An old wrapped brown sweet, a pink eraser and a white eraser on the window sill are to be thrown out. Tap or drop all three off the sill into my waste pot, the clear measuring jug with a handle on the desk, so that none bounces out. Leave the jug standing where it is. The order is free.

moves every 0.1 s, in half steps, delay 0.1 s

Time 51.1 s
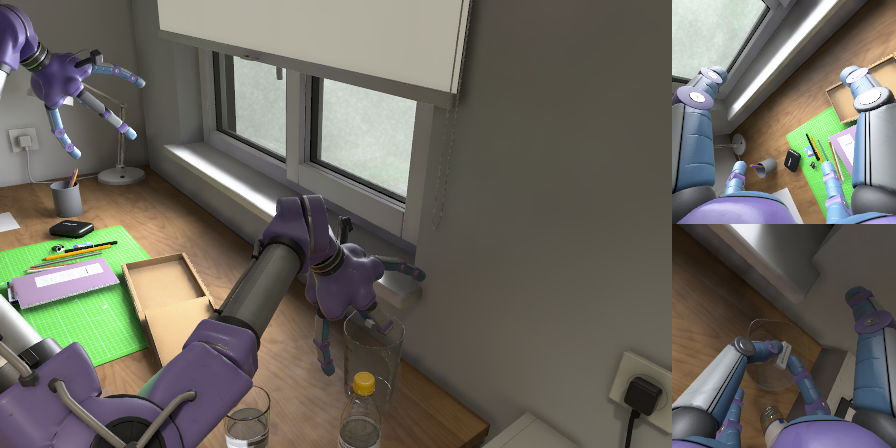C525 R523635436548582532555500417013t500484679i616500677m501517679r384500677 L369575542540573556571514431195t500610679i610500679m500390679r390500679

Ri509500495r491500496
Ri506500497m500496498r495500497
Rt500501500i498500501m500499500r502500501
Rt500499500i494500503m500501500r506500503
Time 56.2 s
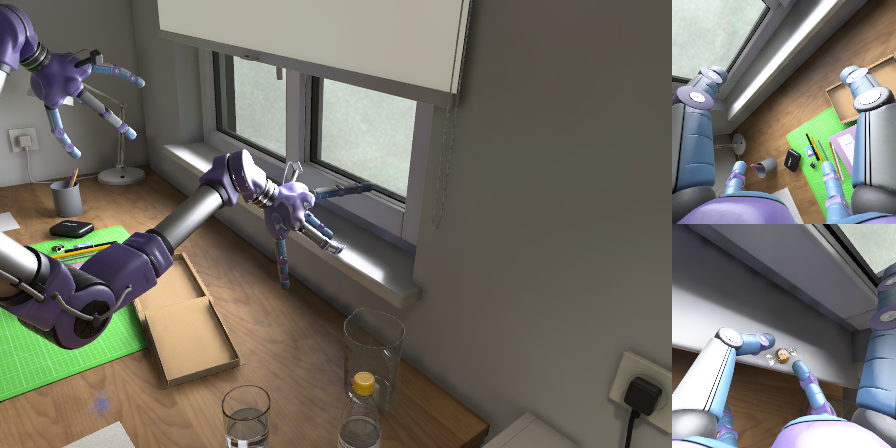C525 R503630504573563524531501405041t500470679i646500658m501530679r354500658 L369575542540573556571514431195t500610679i610500679m500390679r390500679

Rt500505500m500495500
Rt500505500m500495500
Rt500505500m500495500
Rt500506500m500495500
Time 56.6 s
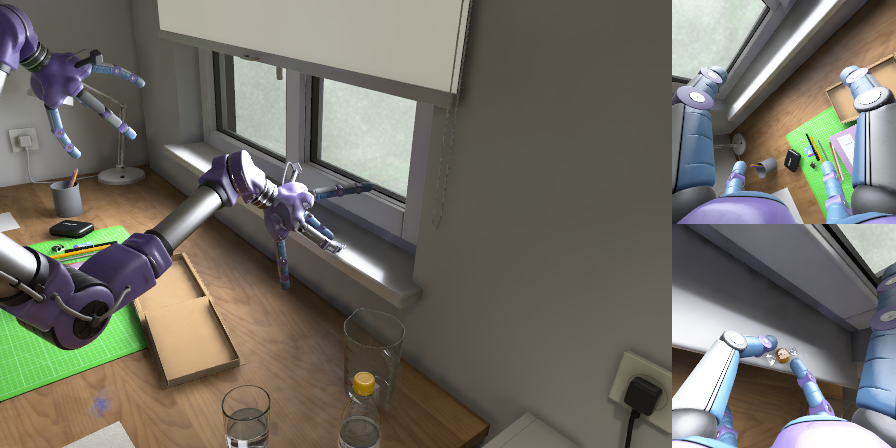C525 R503630503573563525531501405030t500475679i646500658m500525679r354500658 L369575542540573556571514431195t500610679i610500679m500390679r390500679

Rt500506500m500495500
Rt500506500m500495500
Rt500506500m500494500
Rm500497499
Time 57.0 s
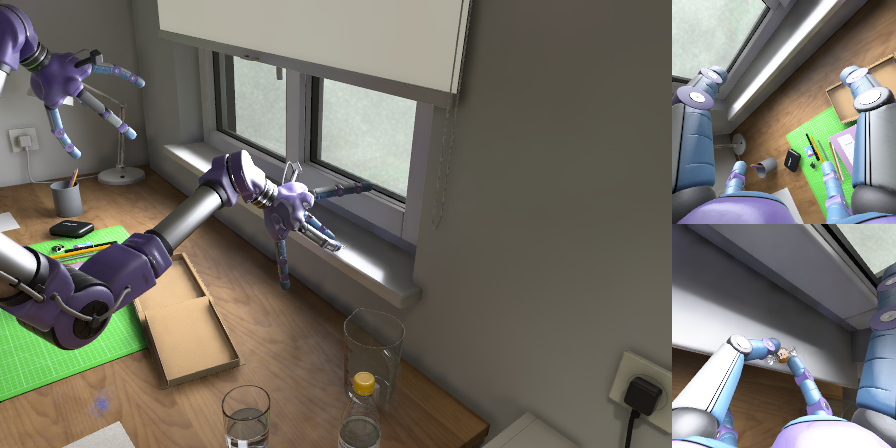C525 R503630504573563525531501405021t500480680i646500658m500520679r354500658 L369575542540573556571514431195t500610679i610500679m500390679r390500679

Rt500504497i499500501m500495497
Rt500507495i496500504m499490494r504500503
Rt500509494i493500506m499487492r508500507
Ri491500507m499488493
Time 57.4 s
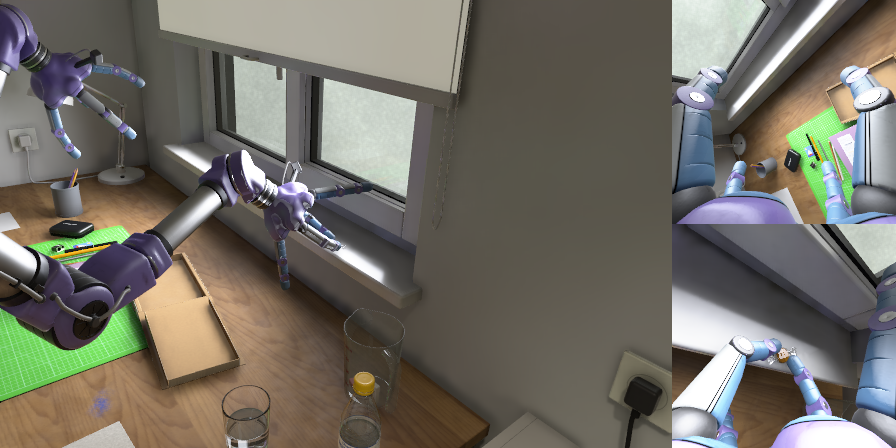C525 R503630503573563525531501405018t500481679i645500658m501519679r355500659 L369575542540573556571514431195t500610679i610500679m500390679r390500679

Ri490500508m499488494r508500506
Ri493500505m498490495r508500506
Ri497500502r508500506
Rt500509495i498500501m495494497r508500505
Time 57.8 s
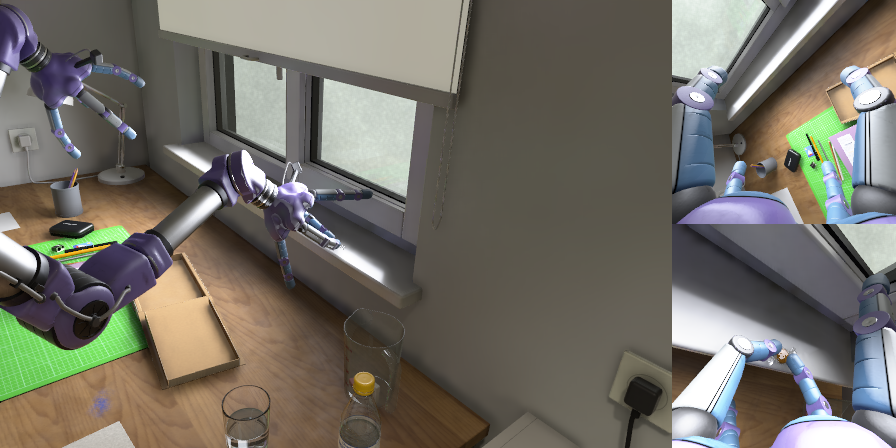C525 R503630503574563524531500405013t500482679i631500670m503515676r366500667 L369575542540573556571514431195t500610679i610500679m500390679r390500679

Ri497500502
Ri496500503r503500502
Ri495500503r505500503
Rt500505497i498500501m494496498r505500503
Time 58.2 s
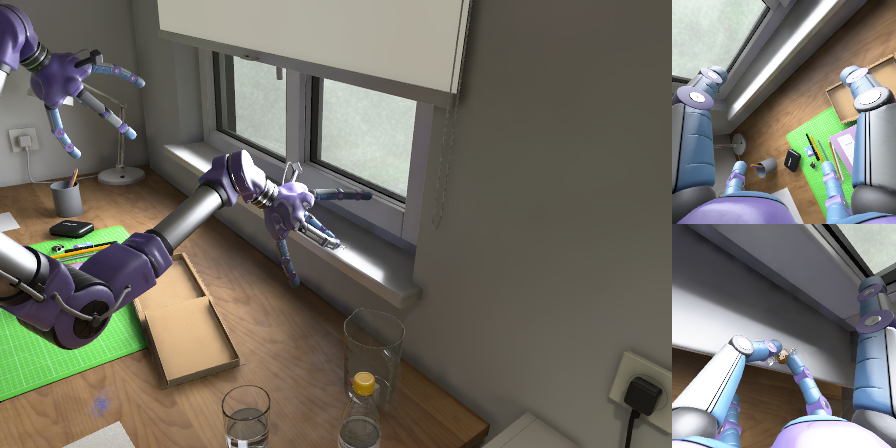C525 R503629503574563524531500405009t500486677i628500672m503514676r372500671 L369575542540573556571514431195t500610679i610500679m500390679r390500679

Rt501501500i502500498r502500501
Rt501500500i503500498m495498499r498500499
hold
Rt501501500r496500497
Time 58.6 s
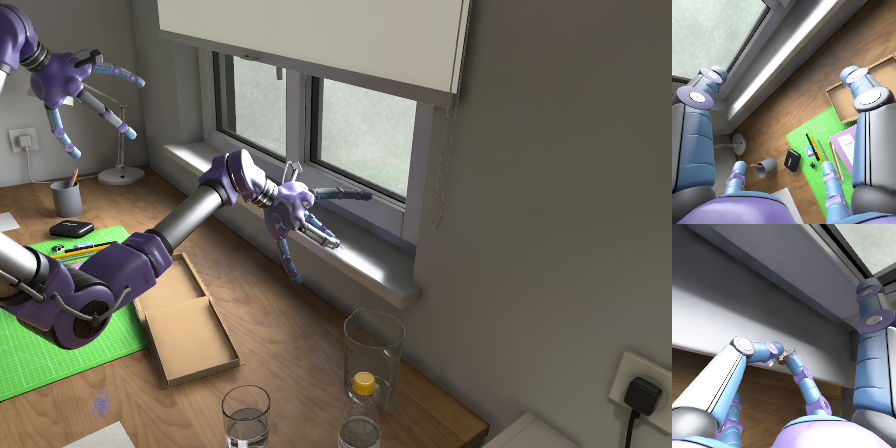C525 R503629503574563524531500405009t500486676i628500671m502514676r374500673 L369575542540573556571514431195t500610679i610500679m500390679r390500679

Rt501501500i501500499m495498499r495500496
R500502500
R497488501t501501500i502500498m494498500r499500499
R499476486500498504500t501501499i500500499m495498499
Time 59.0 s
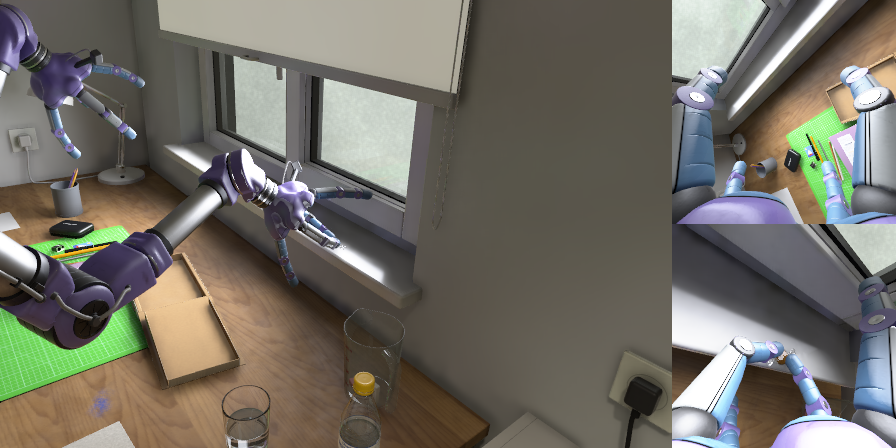C525 R503628503573564524531500405008t500486677i629500670m499514676r370500669 L369575542540573556571514431195t500610679i610500679m500390679r390500679

R498464458502498505500m501497499
R508468429502496505500t500502499i498500501m503496498r502500501
R515480415502492505500t500500503i518500487m503501503r483500487
R516494438r483500487
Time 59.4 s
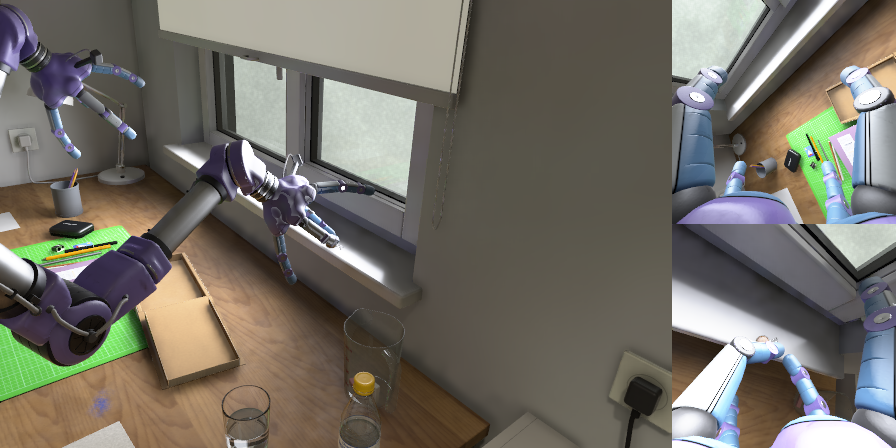C525 R504623491570566527535502406003t500488676i631500669m500511675r369500669 L369575542540573556571514431195t500610679i610500679m500390679r390500679

Rt500501502i515500489m500501503
Rt500504500m500497501
R500500500t500505500m500496500
Rt500505500m500495500
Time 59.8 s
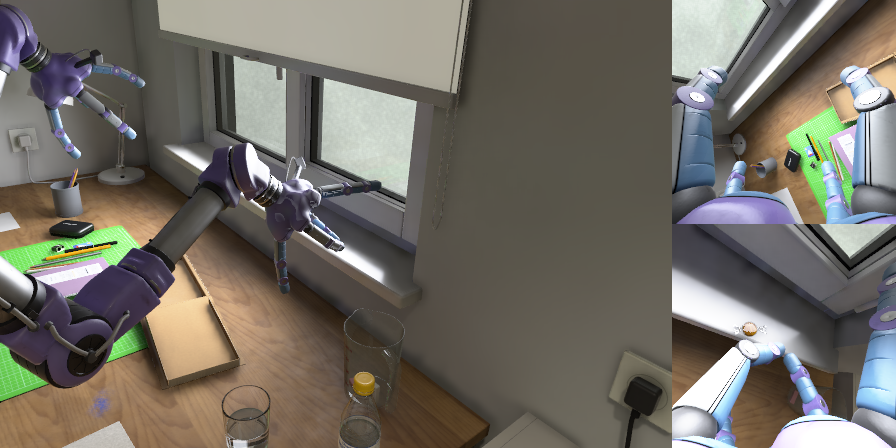C525 R505623488569566528535503407001t500490679i646500658m500511679r355500658 L369575542540573556571514431195t500610679i610500679m500390679r390500679

Rt500504500m500495500
Rt500501499m500497498
Rt500492502m500506501
Rt500463510m500535509
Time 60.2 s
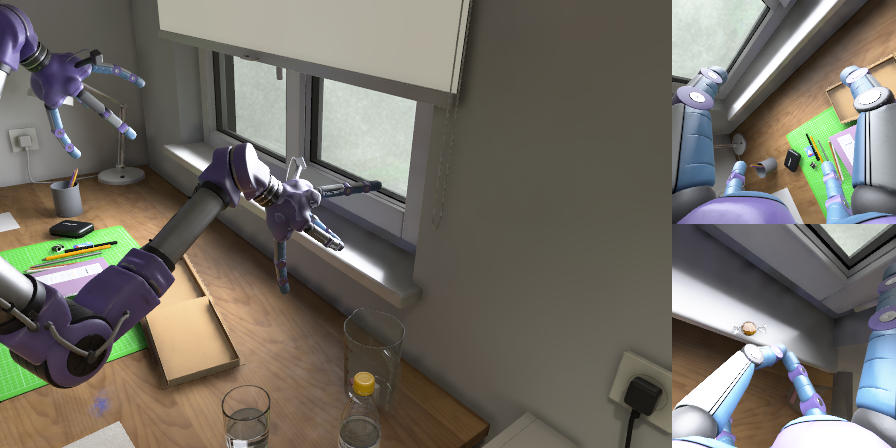C525 R505623488569566528535502406000t500492679i646500658m500509679r355500658 L369575542540573556571514431195t500610679i610500679m500390679r390500679

Rt500431509m500569509
Rt500418500m500585501
Rt500438493
Rt500466492
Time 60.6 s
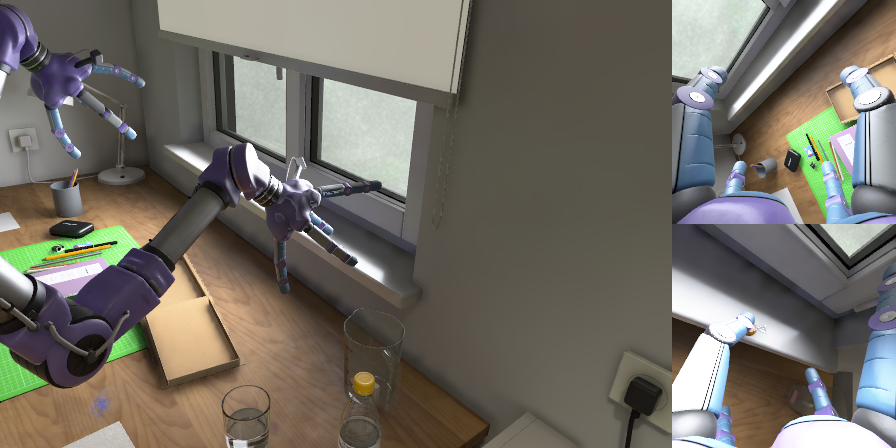C525 R505623488569566528535502406161t500408685i646500658m500589686r355500658 L369575542540573556571514431195t500610679i610500679m500390679r390500679

Rt500483494m500521493
Rt500491496
Rt500494497
Rt500496499
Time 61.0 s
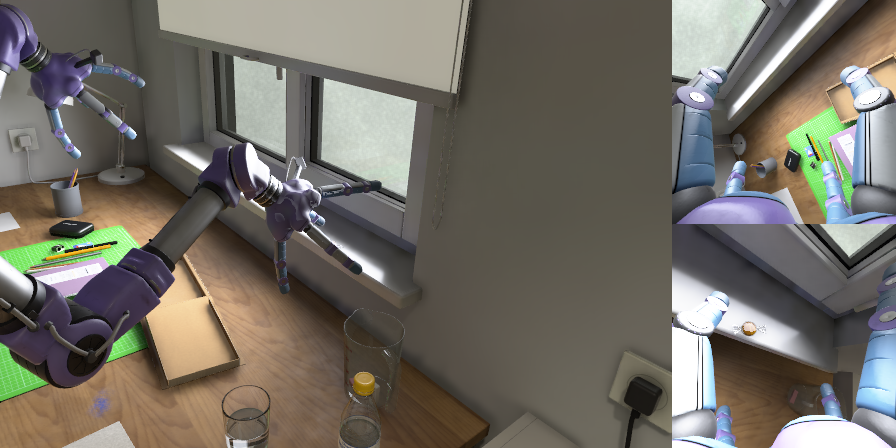C525 R505623488569566528535502406195t500391679i646500658m500609680r355500658 L369575542540573556571514431195t500610679i610500679m500390679r390500679

hold
R499500502497498501500t500513501m500491500
R498498503493490501500t500514500m500488499
R498496508490484501500m500490499
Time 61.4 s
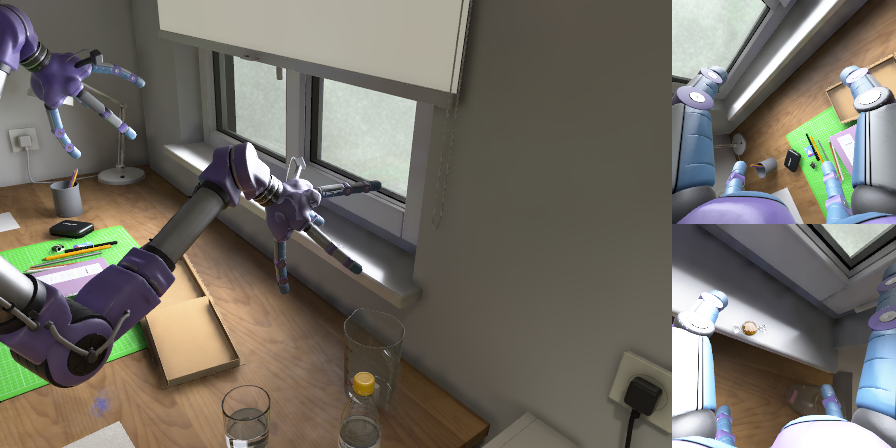C525 R504623488568567528538500407182t500399680i646500658m500601680r355500658 L369575542540573556571514431195t500610679i610500679m500390679r390500679

R497496510488482500500t500507499m500490499
R497496510487482502500t500505500m500489500
R495498509487482502500t500505500m500488500
R497498510487482502500t500506500m500488500
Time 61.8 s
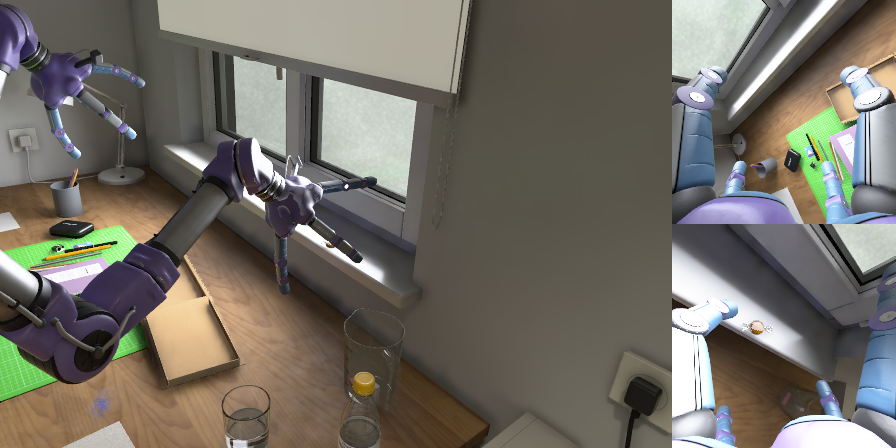C525 R504622490564570531550493414162t500407679i646500658m500589679r355500657 L369575542540573556571514431195t500610679i610500679m500390679r390500679

R495498509487480502500t500507500m500488500
R497496510487480502500t500508500m500488500
R496498507487480502500t500508500m500488500
R496500507487482502500t500508500m500488500
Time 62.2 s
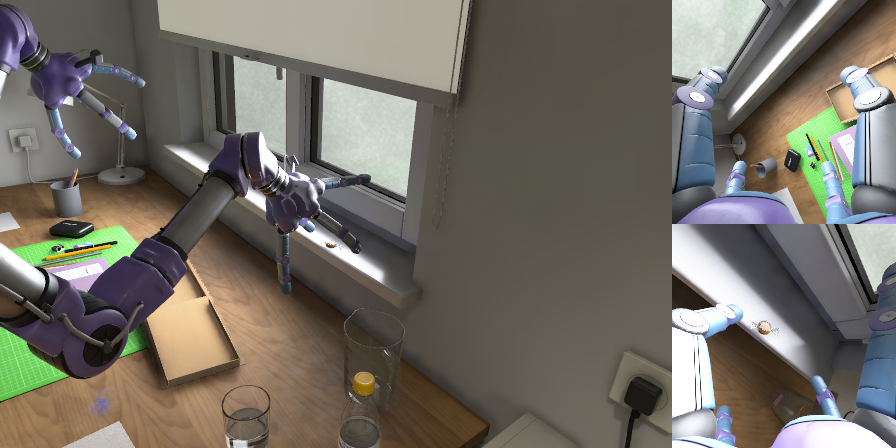C525 R503621492559574533562485423139t500416679i646500658m500575679r355500657 L369575542540573556571514431195t500610679i610500679m500390679r390500679

R496500507487482502500t500508500m500488500
R497498510487482502500t500508500m500488500
R497498510488480500500t500509500m500488500
R496500507488480500500t500508500m500488500
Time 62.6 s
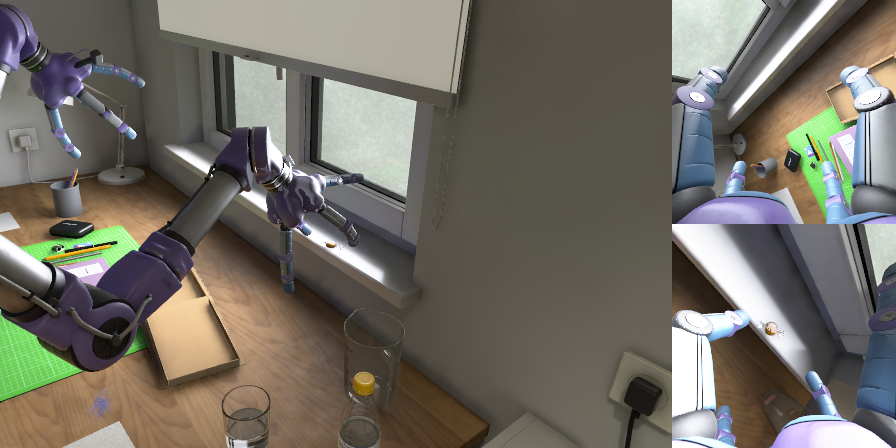C525 R502621494554577533570480432118t500425679i646500658m500563679r355500657 L369575542540573556571514431195t500610679i610500679m500390679r390500679

R496502507487480502500t500511500m500488500
R497500510487482502500t500512500m500488499
R498500508487482502500t500512500m500488495
R498500508488480500500t500512500m500488491
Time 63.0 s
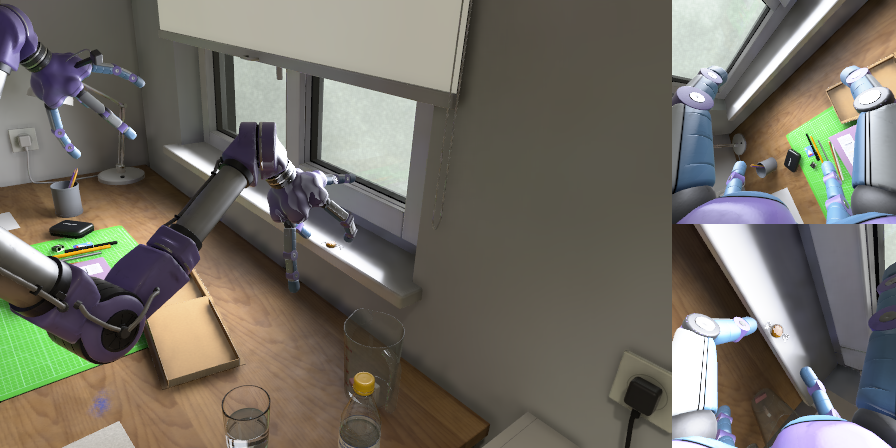C525 R501622496548581533580474446087t500440679i646500658m500547678r355500657 L369575542540573556571514431195t500610679i610500679m500390679r390500679

R498502508488480500500t500512500m500487485
R498502508488480500500t500512498m500488488
R498502508487480502500t500512493m500489493
R501502507487480502500t500512489m500496498
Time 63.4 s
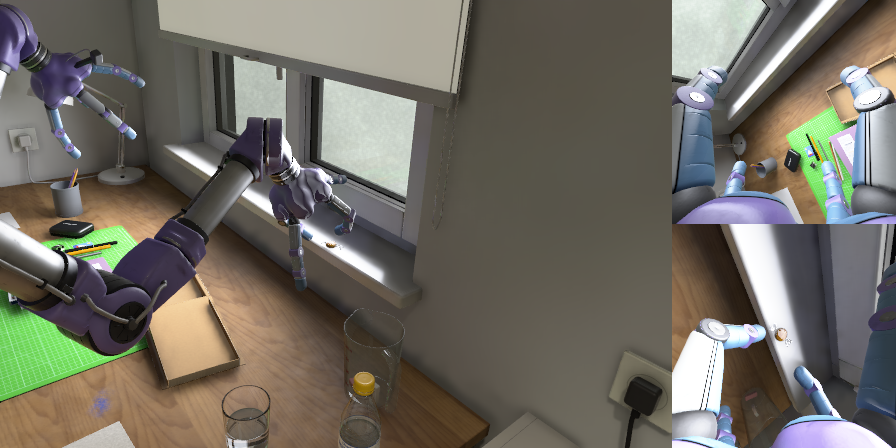C525 R500622497544584533586471459060t500453678i646500658m500533664r355500657 L369575542540573556571514431195t500610679i610500679m500390679r390500679

R501500507490480501500t500511489m500496500
R499502506490480501500t500512490m500498500
R498502508488480500500t500510494
R500502509487480502500t500501501i499500501m500497498r501500501
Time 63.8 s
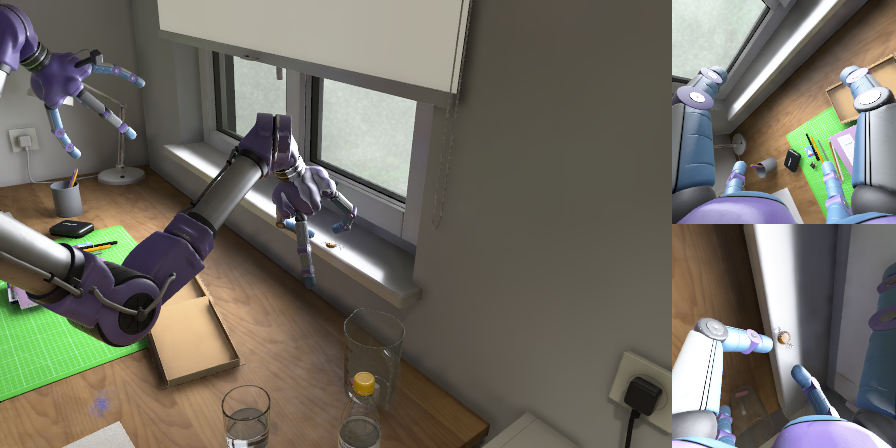C525 R500623498539587532591469475040t500468665i646500658m500528663r355500657 L369575542540573556571514431195t500610679i610500679m500390679r390500679

R498504508489480503500t500494504i500500499m500499500r499500500
R502502505490480501500t500498499
R499504506490480501500t500503497
R497504505487480502500t500507496i503500498
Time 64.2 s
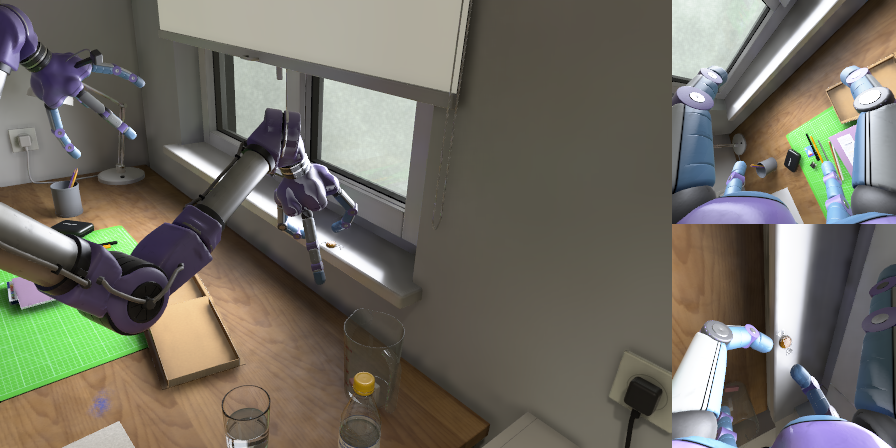C525 R499623500533590530594468493039t500468664i642500661m500527663r353500657 L369575542540573556571514431195t500610679i610500679m500390679r390500679

R498504503487480502500t500505499i505500496
R498502503490480501500
R496504503490482501500i502500498
R496502503490482501500
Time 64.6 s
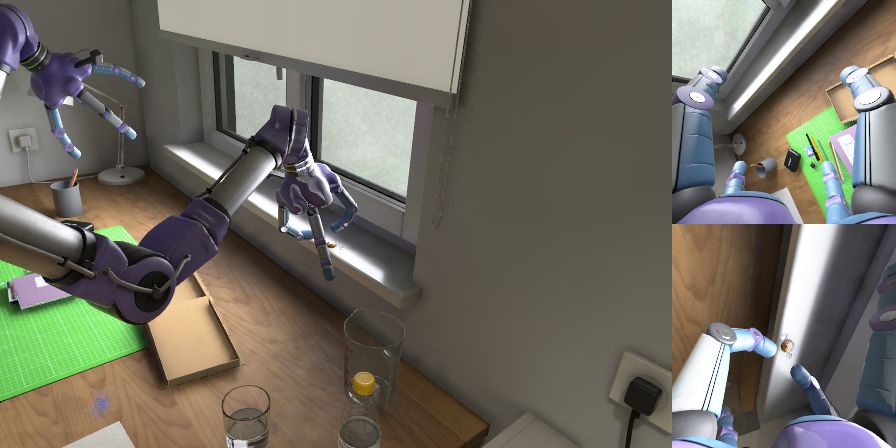C525 R499624500528592526595469509034t500473663i646500658m500527663r354500657 L369575542540573556571514431195t500610679i610500679m500390679r390500679

R495504502487480502500
R496504500487480502500
R495504502489480503500
R495502502489480503500
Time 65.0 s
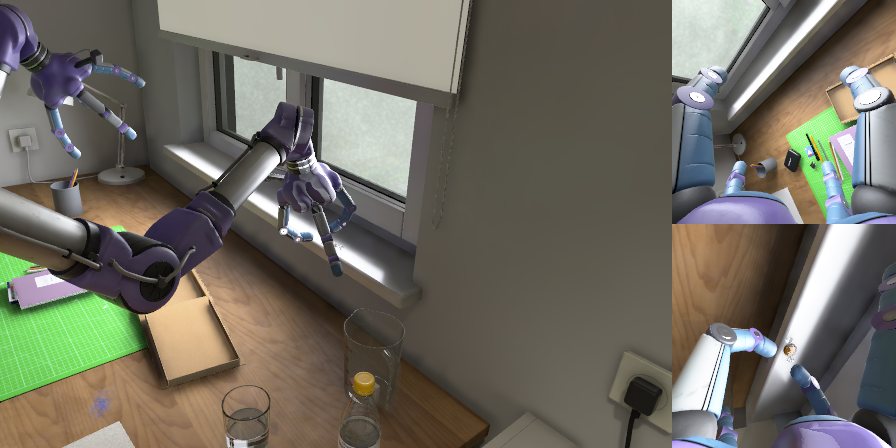C525 R497625501523595522593472525034t500473663i646500657m500527663r354500657 L369575542540573556571514431195t500610679i610500679m500390679r390500679

R496504500489480503500
R496502500490480501500
R497504501490480501500
R497504501489480503500
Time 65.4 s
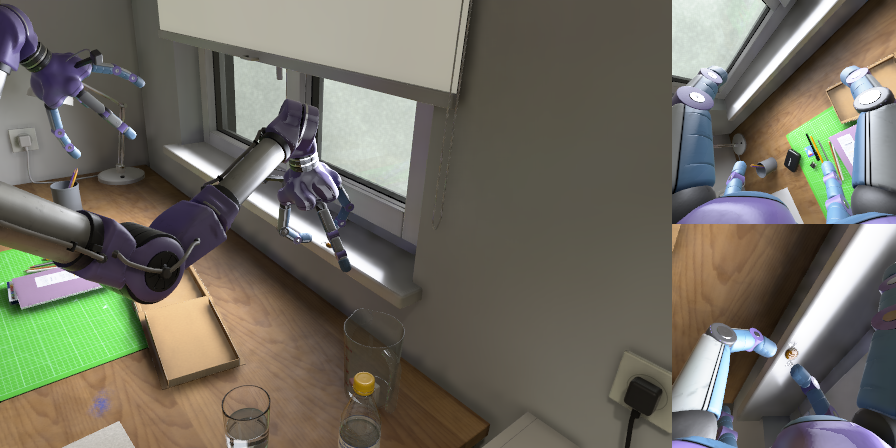C525 R496626501519597518588475541034t500473663i646500657m500527663r354500657 L369575542540573556571514431195t500610679i610500679m500390679r390500679

R499502502489480503500
R501500503490480501500
R503502504490480501500
R504502505489480503500
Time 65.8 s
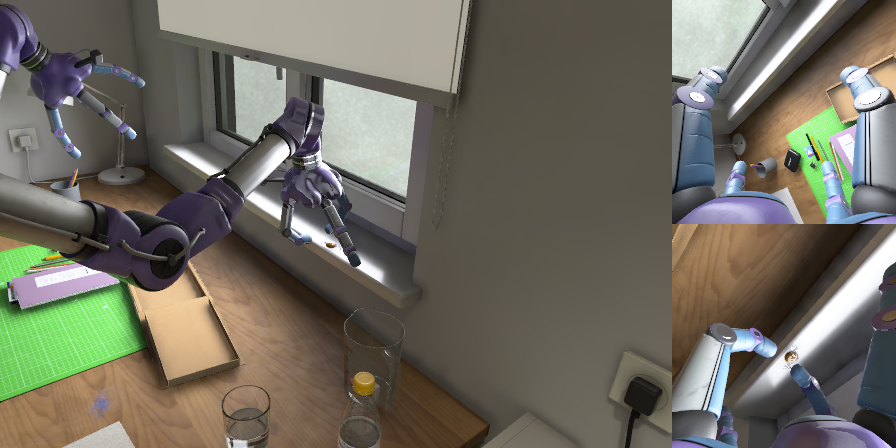C525 R496626501515598513581480555034t500473663i646500657m500527663r354500657 L369575542540573556571514431195t500610679i610500679m500390679r390500679

R505500503491480504500
R509498505491478504500
R513500505491478504500
R516498509492480502500
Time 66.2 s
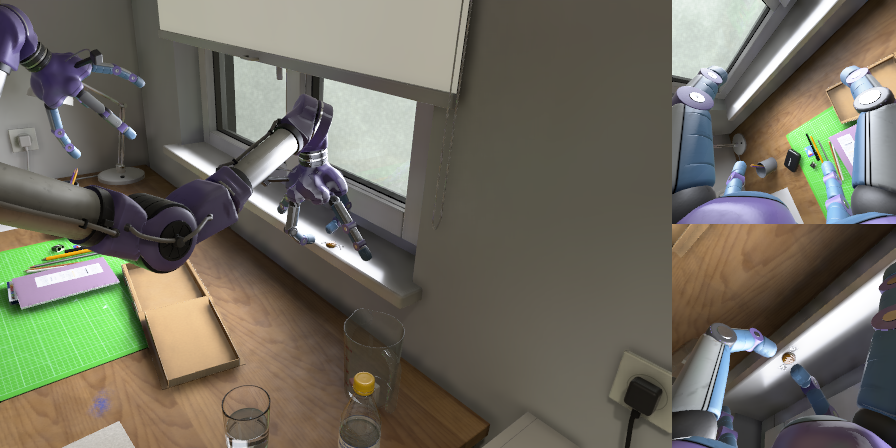C525 R497627502511599509573486567034t500473663i646500657m500527663r354500657 L369575542540573556571514431195t500610679i610500679m500390679r390500679

R518496508494480503500
R519494506495480504500
R520494504495484504500
R516496504498490503500
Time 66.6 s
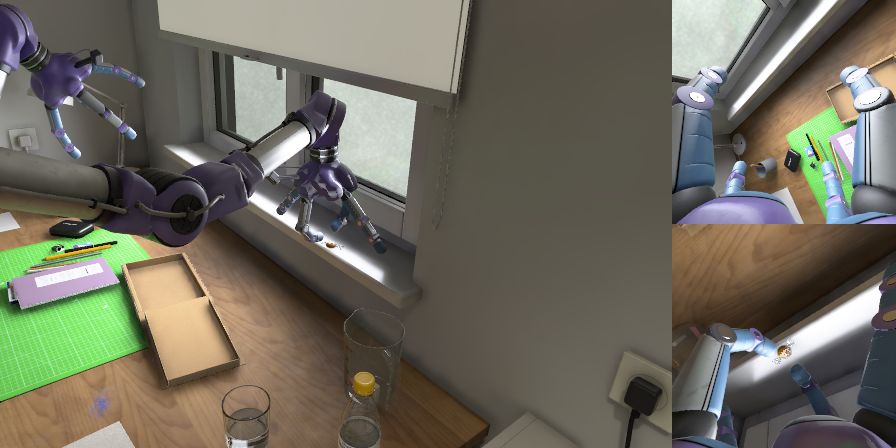C525 R502626503506600505562492578034t500473663i646500657m500527663r354500657 L369575542540573556571514431195t500610679i610500679m500390679r390500679

R507496504499494502500
hold
hold
hold
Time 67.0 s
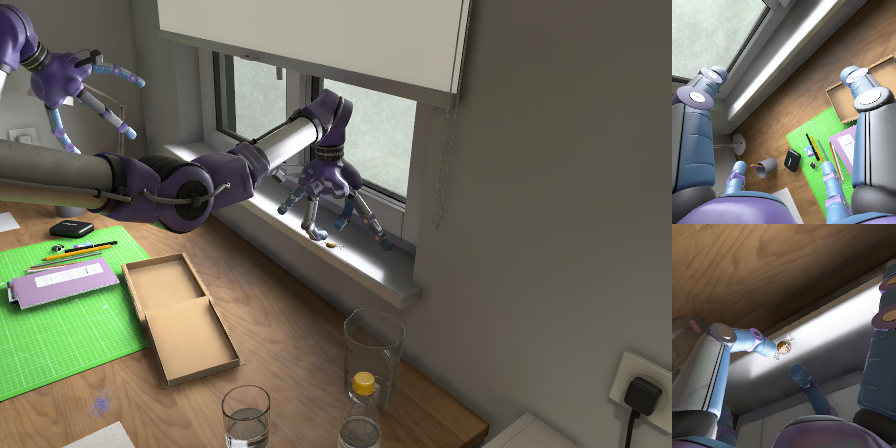C525 R503625503505600504560493580034t500473663i646500657m500527663r354500657 L369575542540573556571514431195t500610679i610500679m500390679r390500679

R502508501499496502500
R503518502495490504500
R503522502494488506500
R502522501494490506500
R503522499497494505500
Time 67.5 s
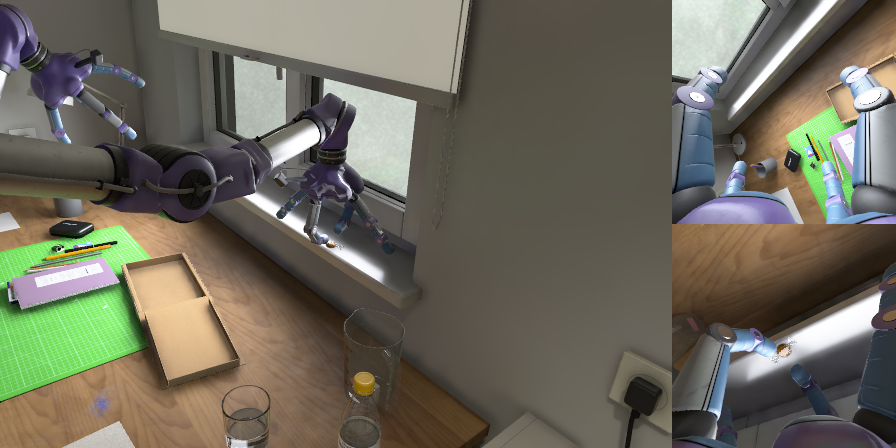C525 R503629504502600501555498583034t500473663i646500657m500527663r354500657 L369575542540573556571514431195t500610679i610500679m500390679r390500679

R502520501
hold
R499502502500500500500
R500500500
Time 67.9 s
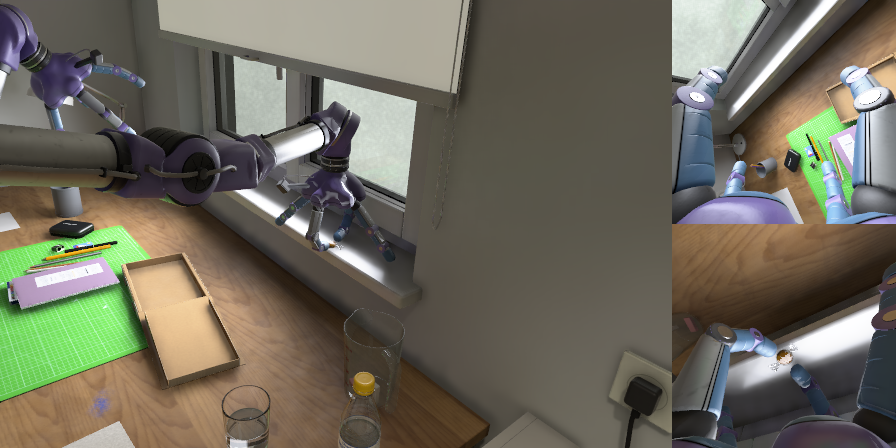C525 R503632503500600500554500584034t500473663i646500657m500527663r354500657 L369575542540573556571514431195t500610679i610500679m500390679r390500679

hold
hold
hold
R500502500
hold
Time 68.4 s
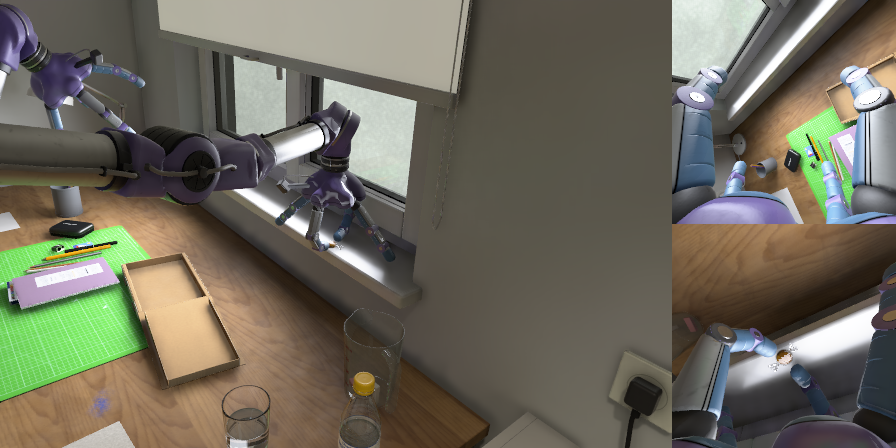C525 R503632503500600500554500584034t500473663i646500657m500527663r354500657 L369575542540573556571514431195t500610679i610500679m500390679r390500679

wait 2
R500502500
Rt500505500m500495500
hold
Rt500505500m500495500
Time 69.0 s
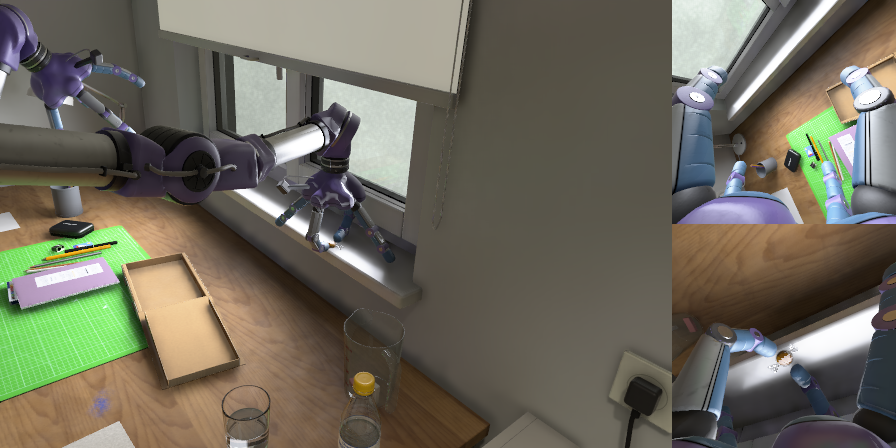C525 R503633503500600500554500584030t500475663i646500657m500525663r354500657 L369575542540573556571514431195t500610679i610500679m500390679r390500679

Rt500505500m500495500
Rt500505500m500495500
Rt500505500m500495500
Rt500501499m500499499
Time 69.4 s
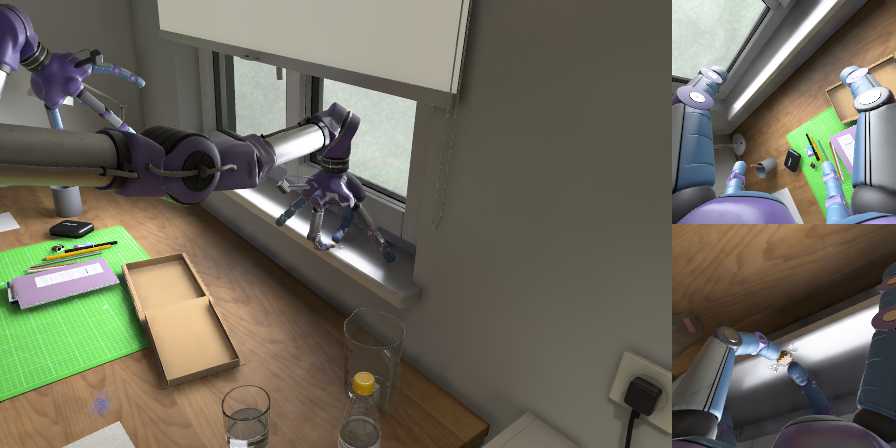C525 R503633503500600500554500584019t500481663i646500657m500520664r354500657 L369575542540573556571514431195t500610679i610500679m500390679r390500679

Rt500502498i498500502m500496497r502500501
Rt500503497i493500506m500494495r506500505
R500502500r507500506
Ri492500506m500495497r508500506
